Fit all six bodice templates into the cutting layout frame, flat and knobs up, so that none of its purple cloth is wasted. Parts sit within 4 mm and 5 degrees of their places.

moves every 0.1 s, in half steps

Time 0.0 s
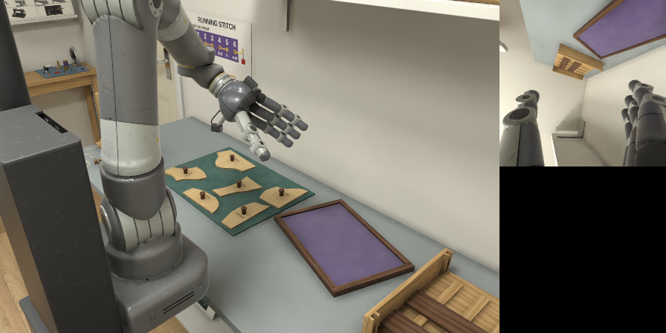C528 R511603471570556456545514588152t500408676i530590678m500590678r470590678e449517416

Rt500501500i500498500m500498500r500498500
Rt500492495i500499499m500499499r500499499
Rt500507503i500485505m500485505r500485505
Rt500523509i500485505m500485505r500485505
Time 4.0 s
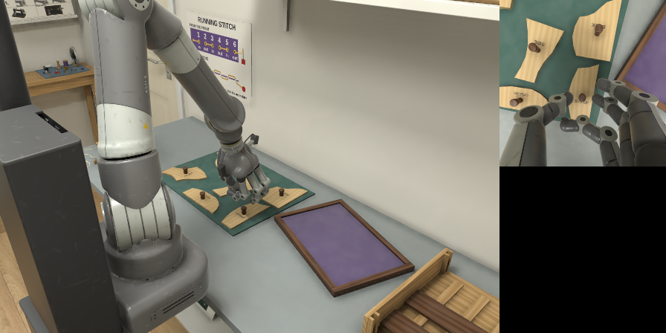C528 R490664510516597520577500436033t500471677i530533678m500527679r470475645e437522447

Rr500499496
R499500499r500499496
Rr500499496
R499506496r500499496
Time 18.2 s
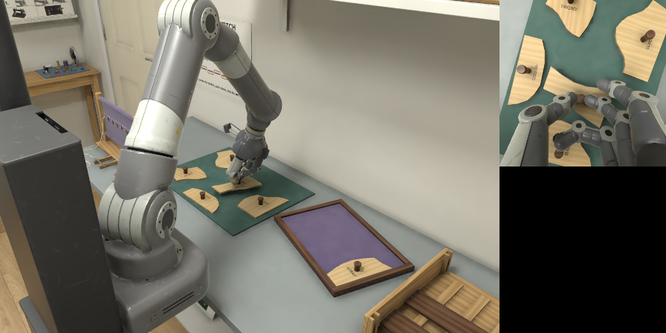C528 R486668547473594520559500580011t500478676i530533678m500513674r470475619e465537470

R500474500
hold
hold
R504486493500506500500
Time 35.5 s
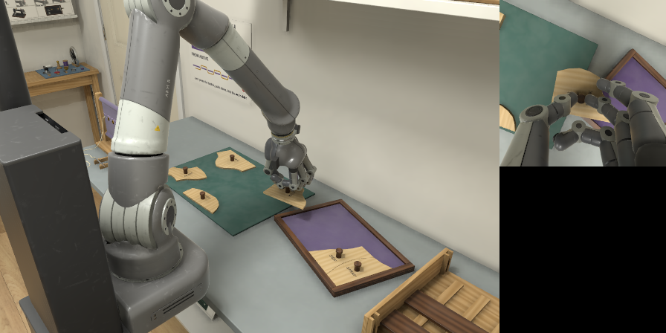C528 R523658513514596524584501446011t500479676i530533678m500513675r470475619e455525453

R528500491500560497500
R528500491500562497500
R528500491500562500500
R528500494500560500500
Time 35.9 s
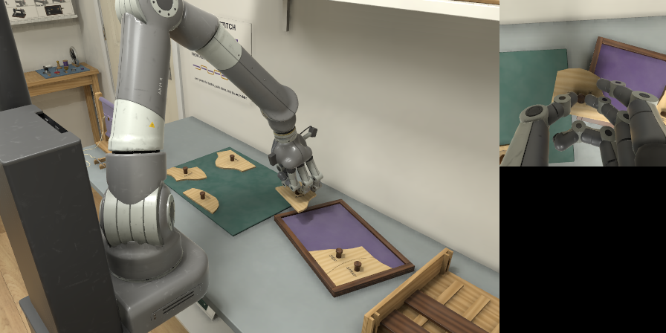C528 R529658511524596515551501414011t500479676i530533678m500513675r470475619e448528461

R530500493499560499500e461536562
R530500493499560499500e462542567
R528500494500560500500e469546565
R531502491500560500500e476550564
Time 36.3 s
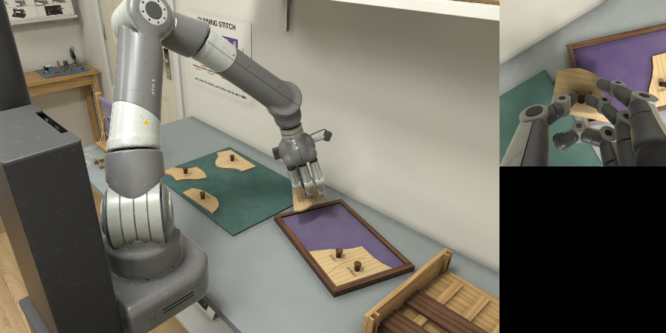C528 R536658509528596502506501400011t500479676i530533678m500513675r470475619e441536474

R531502491499560499500e483554562
R531502494499560499500
R531504494500560500500
R531506491500560500500
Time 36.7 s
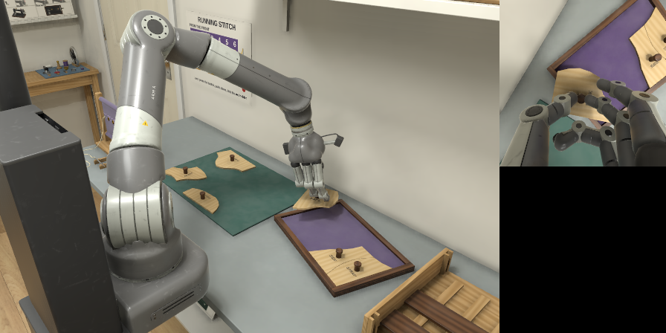C528 R543659508526596489460500408011t500479676i530533678m500513675r470475619e439549487

R531508491500560500500
R531512491500558500500
R531516491500554500500
R527518493500546500500
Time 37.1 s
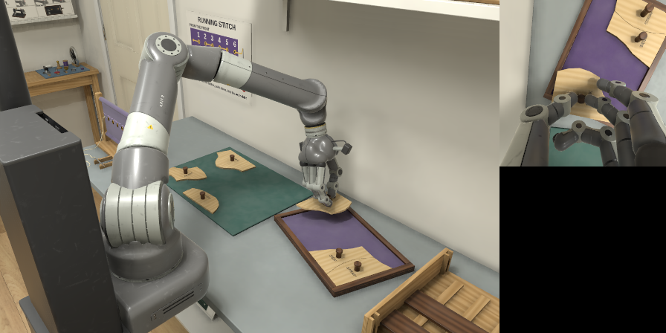C528 R550661506519596479425500434011t500479676i530533678m500513675r470475619e445562497

R521520496500536500500
R514524497500526500500
R508526497500514500500
R503516497501506499500
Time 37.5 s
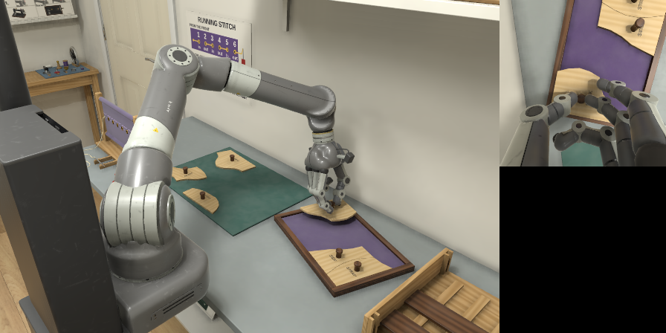C528 R552667505515596476415500448011t500479676i530533678m500513675r470475619e450570502

hold
R500498500
hold
R500500500
R497506500
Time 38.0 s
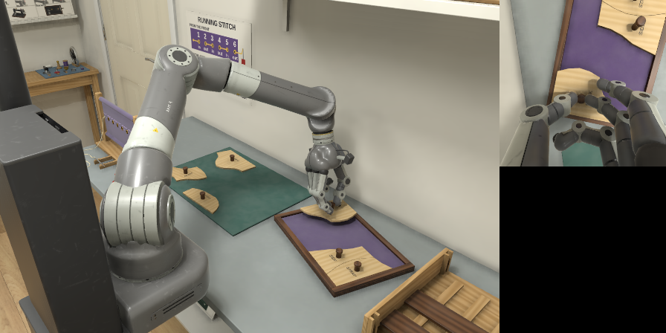C528 R552667505515596476414501448011t500479676i530533678m500513675r470475619e450570502

R497512500
R500514500
R500514500
R500510500
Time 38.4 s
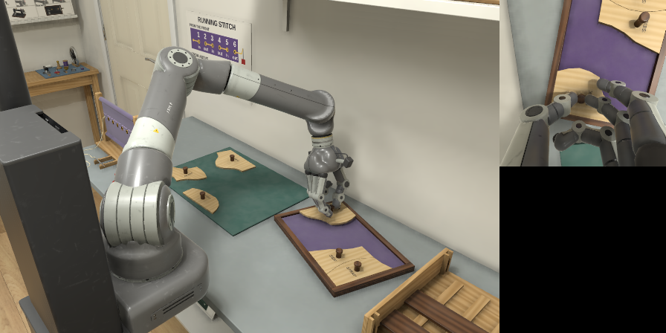C528 R552670505515596476415501448011t500479676i530533678m500513675r470475619e450572502

R501508501
R501504504
R503502506
R501500504
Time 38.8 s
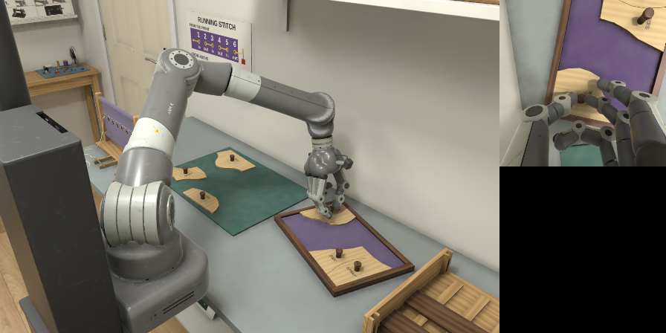C528 R552671506515596476414501448011t500479676i530533678m500514675r470475619e450573503

hold
hold
Rt500487500m500506499
Rt500488499
Rt500488499m500506499
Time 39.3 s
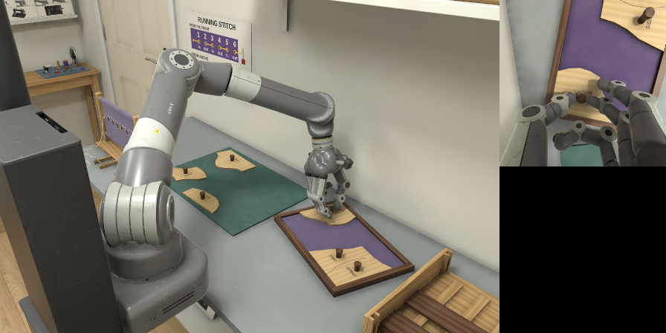C528 R552671506515596476415501448021t500472676i530533678m500517674r470475619e450573503

Rt500494500m500508500
Rt500501501m500509503
Rt500503500m500505503
Rt500504500
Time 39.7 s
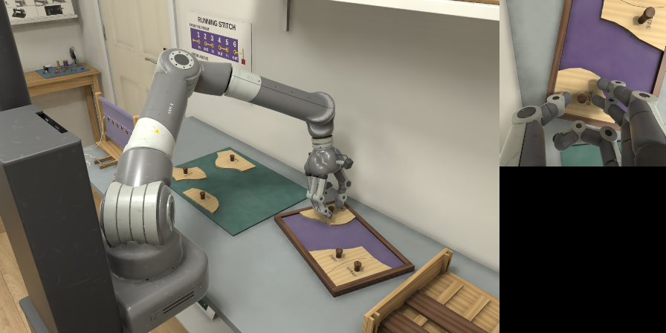C528 R552671506515596476415501448034t500469676i530533678m500526676r470475619e450573503

Rm500500502
hold
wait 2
R500482500
R497464500500498500500
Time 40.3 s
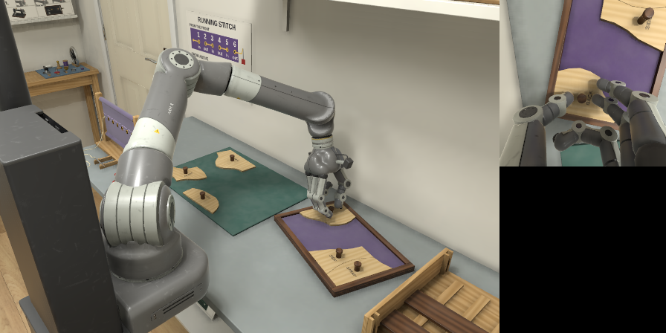C528 R552670506515596476415501448032t500471676i530533678m500527678r470475619e450572502

R489458503500488500500
R479464504500476500500
R468472507500466500500
R458478509499456499500
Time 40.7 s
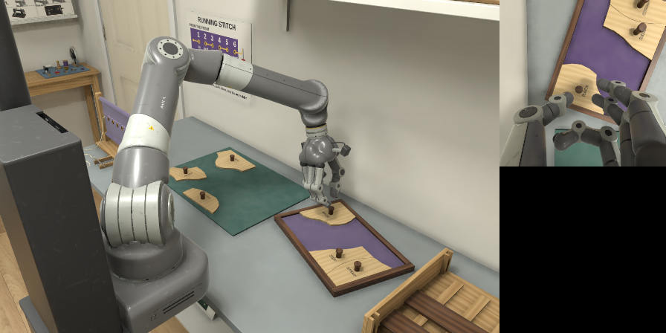C528 R548662507519596480425501434032t500471676i530533678m500527678r470475619e444564498

R451484510497448500500
R446490512497444500500
R446494512499442499500
R446498509499442499500
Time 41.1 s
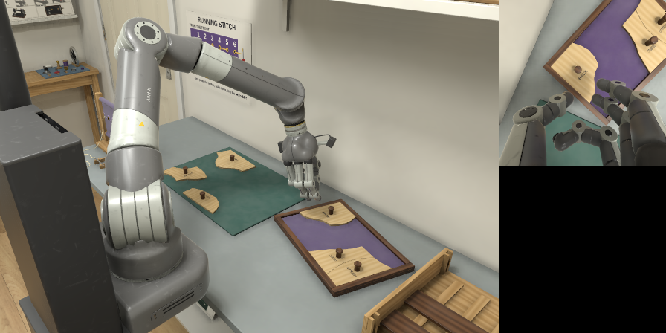C528 R537659510527596489459501409032t500471676i530533678m500527678r470475619e433551489

R445500510500442500500
R446500512500440500500
R448498510500442500500
R448500510500442500500
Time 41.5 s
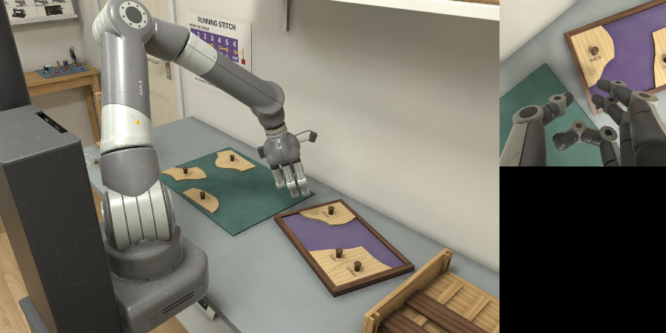C528 R525659512530595502504501400032t500471676i530533678m500527678r470475619e430539476

R446500512501442499500
R446500512501442499500
R449500512500442500500
R451500510500442500500
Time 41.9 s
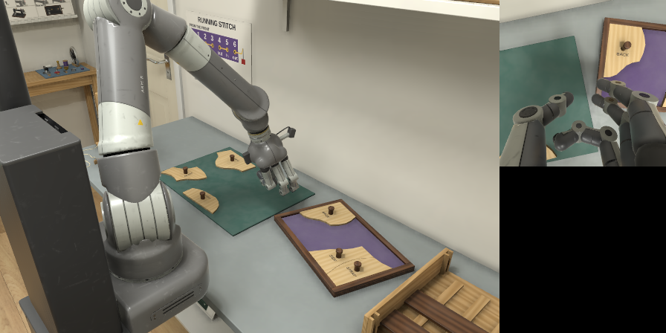C528 R513659515527595515548500412032t500471676i530533678m500527678r470475619e434529461

R449498512500442500500
R449498512500442500500
R449500512501442501500
R449500512501442501500
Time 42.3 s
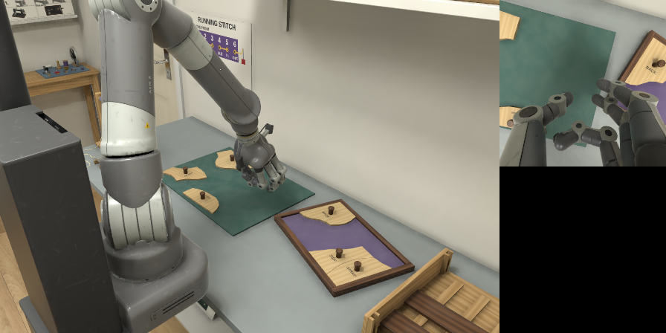C528 R501659518518595526581500442032t500471676i530533678m500526678r470475619e441523450

R449498512503440500500
R451498513501440501500
R451500513501442501500
R449500514501442501500
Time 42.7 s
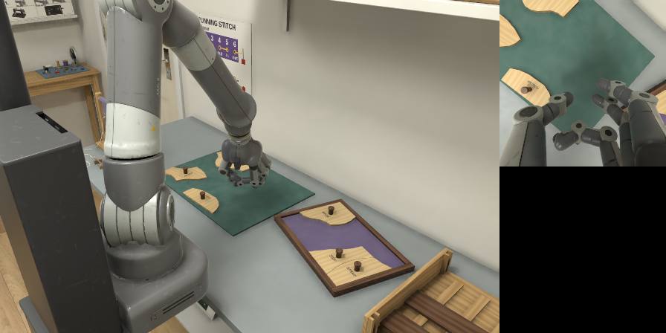C528 R490659521506595532599500484032t500471676i530533678m500526678r470475619e447521444

R449500514501442501500
R451500516501440501500
R451500516501440501500
R449500514501440501500
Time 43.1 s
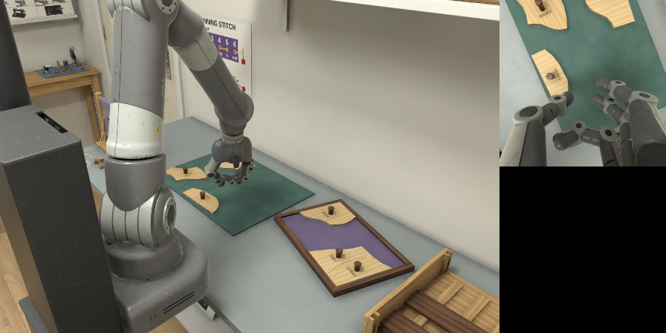C528 R478659524491594532595499530032t500471676i530533678m500526678r470475619e450521445

R449500514500440503500
R451502516500442503500
R452506517501444501500
R452510514501446501500
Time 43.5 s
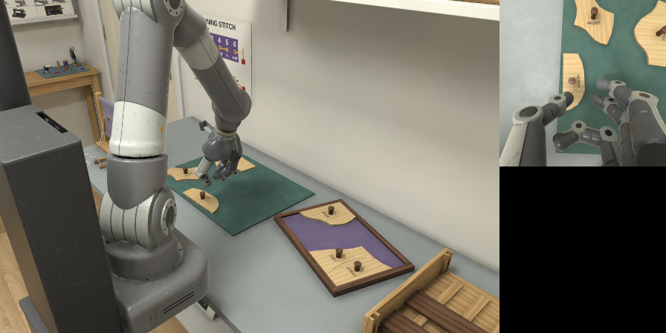C528 R466660528477594525573499568032t500471676i530533678m500526678r470475619e452523449

R459514513500454503500
R469518511500464503500
R479522507501474501500
R486524503500484500500
